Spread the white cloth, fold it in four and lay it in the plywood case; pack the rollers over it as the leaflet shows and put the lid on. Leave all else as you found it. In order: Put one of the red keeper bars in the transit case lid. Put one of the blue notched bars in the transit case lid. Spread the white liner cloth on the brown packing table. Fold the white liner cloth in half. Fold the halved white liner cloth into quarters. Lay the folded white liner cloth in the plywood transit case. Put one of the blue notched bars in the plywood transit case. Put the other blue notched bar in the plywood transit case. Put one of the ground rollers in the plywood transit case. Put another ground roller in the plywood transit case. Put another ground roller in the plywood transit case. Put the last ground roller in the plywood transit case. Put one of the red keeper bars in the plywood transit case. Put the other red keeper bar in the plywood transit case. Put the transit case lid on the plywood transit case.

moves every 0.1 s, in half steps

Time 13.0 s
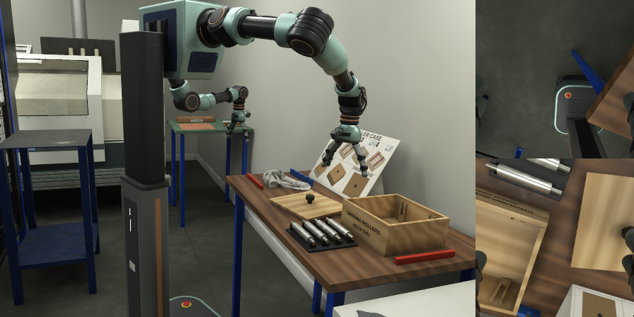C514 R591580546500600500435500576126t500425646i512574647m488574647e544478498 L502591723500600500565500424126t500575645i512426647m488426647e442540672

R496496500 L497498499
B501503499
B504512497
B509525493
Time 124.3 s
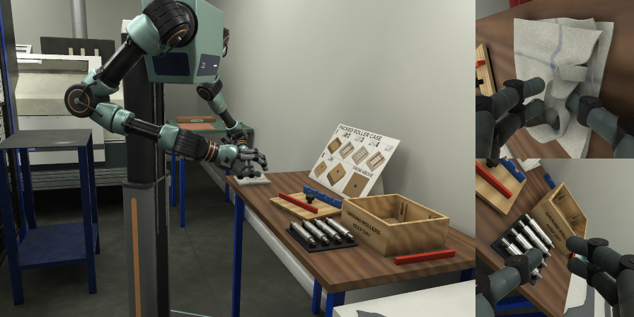C514 R518575517590536523543421456022t500480645i512519646m488519646e392527517 L516624675520563425485578561018t500518645i512483646m488483647e467525685

L487470550t500505500i500495500m500495500
L484460570504500500500t500508500i500492500m500492500
L486458570510500503500t500501500i500499500m500501500
L495470532517500506500t500494499i500505499m500506499
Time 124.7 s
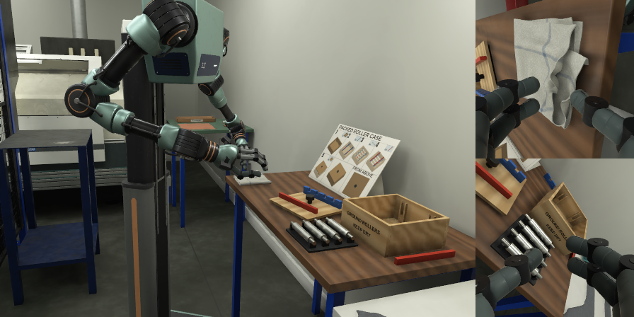C514 R518575517590536523543421456022t500480645i512519646m488519646e392527517 L513616689519566427484575564028t500523645i512478646m488478647e468518690

L507490480522500507500t500498500i500503500m500504500
L513498455524500508500t500499500m500502500
L516498451524500508500t500494498i500505499m500505498
L517498453524500508500t500506500i500494500m500492500
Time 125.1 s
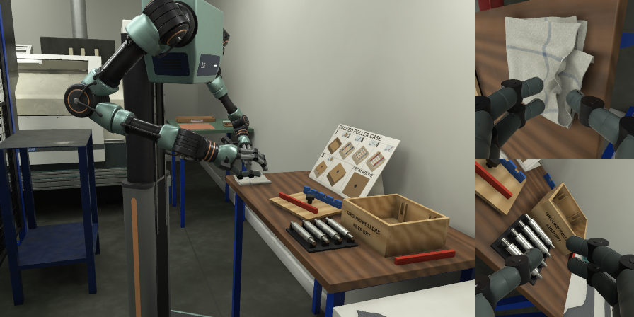C514 R518575517591536523542421456022t500480645i512519646m488519646e392527516 L514616684516577438481564574020t500520645i512481646m488483647e465505698

L517498453524500508500t500508501
L517500449524500508500
L517500449524502506500
L515498449524502506500
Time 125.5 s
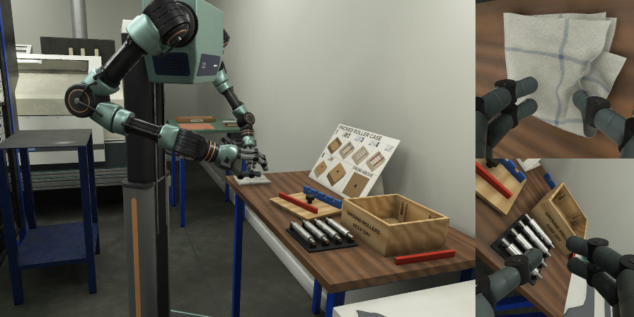C514 R518575517590536523543421456022t500480645i512519646m488519646e392527517 L518616673510588454478547585033t500526645i512476646m488476646e468499700

L515496449524500506500
L513494450524500506500
L514492452524500506500
L514492456524500506500
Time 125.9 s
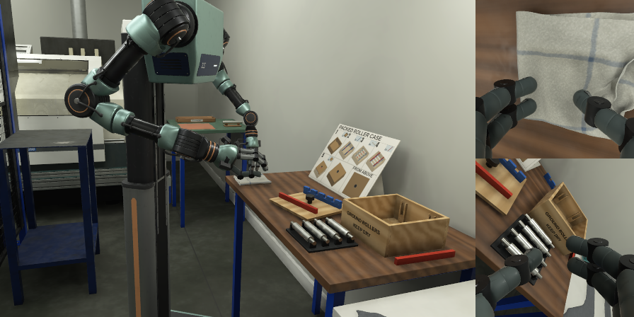C514 R518575517590536523543421456022t500480645i512519646m488519646e392527517 L521616663506595469477531592033t500526645i512476646m488475647e467501699

L515492456526498505500
L517492449530500506500
L520490439534500506500
L517490449530498506500
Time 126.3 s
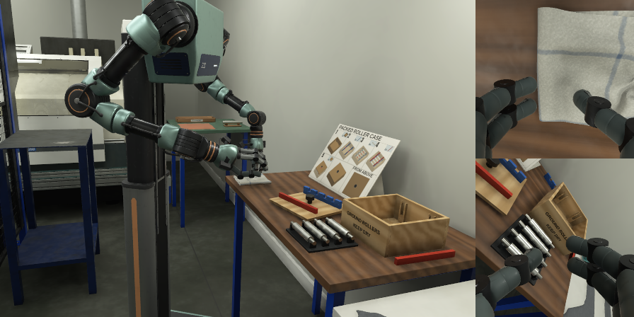C514 R518575517590536523543421457022t500480645i512519646m488519646e392527517 L524614653502599490476510596034t500526645i512475646m488475647e460519689

L509492473
hold
hold
hold
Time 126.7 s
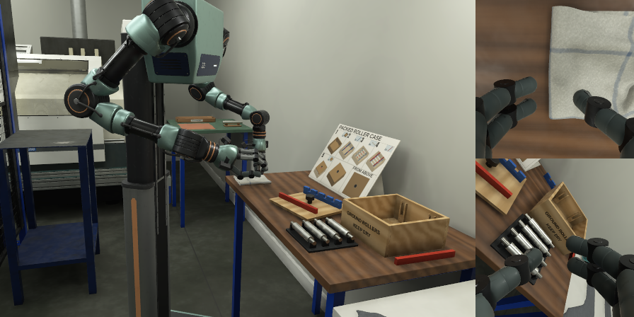C514 R518575517590536523543421456022t500480645i512519646m488519646e392527517 L526613650501600497475503597034t500526645i512475646m488475647e458526682

hold
L499500498502500499500
L499500498
hold
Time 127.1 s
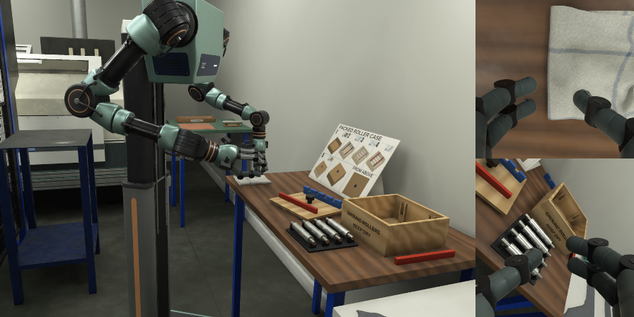C514 R518575517590536523543421456022t500480645i512519646m488519646e392527517 L526614650501600497475503597034t500526645i512475646m488475647e458526682

hold
hold
L503530497511502502500
L505560492519502506500
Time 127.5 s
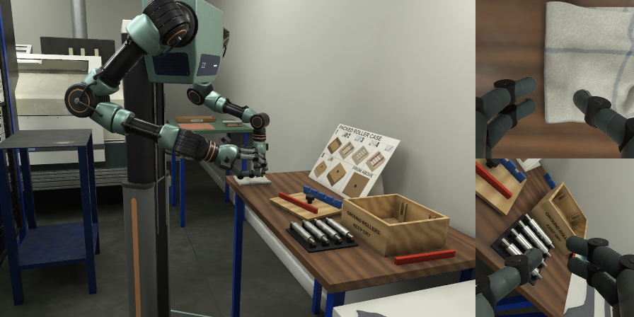C514 R518575517590536523543421457022t500480645i512519646m488519646e392527517 L526618650500600502475498597034t500526645i512475646m488475647e457530678

L501564487515502505500
L498554490
L499532496503500501500
L500512500
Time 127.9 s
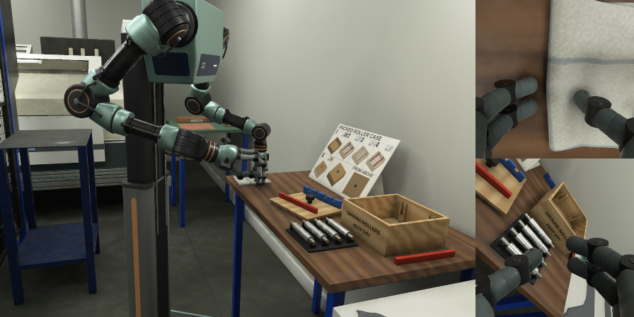C514 R518575516590536523543421456022t500480645i512519646m488519646e392527517 L526627649498600507476493597033t500526645i512476646m488476646e456540665

Li500499501
hold
Lt500496500i500502501m500502501
L500504504t500495500i500504501m500503501
